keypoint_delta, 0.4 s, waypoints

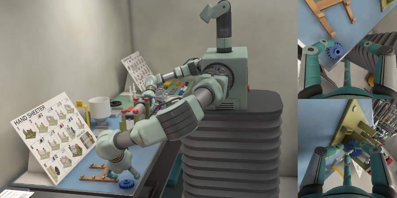R -63 608 1807, -22 53 -82, -13 -85 -52, 32, tips 0 -19 146, 23 13 147, -23 13 147. L -128 609 1153, 12 74 66, 14 -67 73, 74, tips 0 45 146, 39 -22 146, -39 -23 147. Base. Camera 669, -2 28 96, 100 7 0

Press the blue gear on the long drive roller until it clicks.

R500500496499496498501504502t500500500i499499500m501499500 L500500500500503498501497504t500500500i500500500m500501500 B500500500
